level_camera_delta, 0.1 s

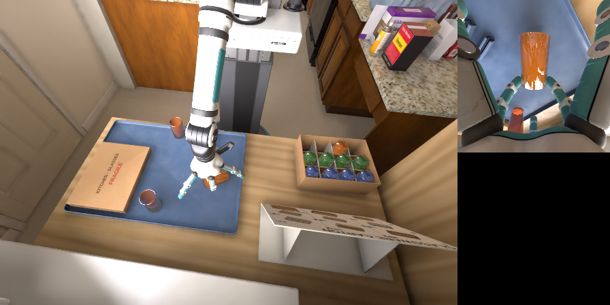R -57 680 344, 3 100 -3, -27 -3 -96, 158, tips 0 -118 127, 111 -36 129, 18 26 153, -69 95 129, -30 -9 153. Base. Camera 1552, 1 83 56, 100 -2 0

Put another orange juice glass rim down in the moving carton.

R516485512503500503489t500500500i500500500m495496499r500500499l505503498 B500500500
